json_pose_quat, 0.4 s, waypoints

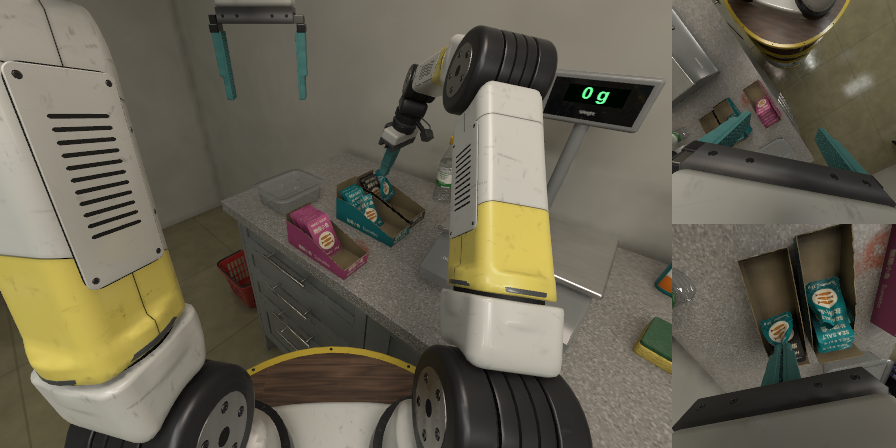R 775 -166 132, 22 22 -95, -71 71 0, 2. L 502 104 406, 0 0 -100, 0 100 0, 110. Camera -47 -2 510, 82 -2 -57, -2 -100 0
{"right": {"position": [0.775, -0.166, 0.132], "rotation": [0.146, -0.377, 0.913, 0.060], "gripper": 0.002}, "left": {"position": [0.502, 0.104, 0.406], "rotation": [0.001, 0.000, -1.000, 0.000], "gripper": 0.110}}

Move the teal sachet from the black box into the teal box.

{"right": {"position": [0.732, -0.162, 0.198], "rotation": [0.160, -0.376, 0.910, 0.067], "gripper": 0.001}, "left": {"position": [0.503, 0.104, 0.406], "rotation": [0.000, 0.000, -1.000, 0.000]}}
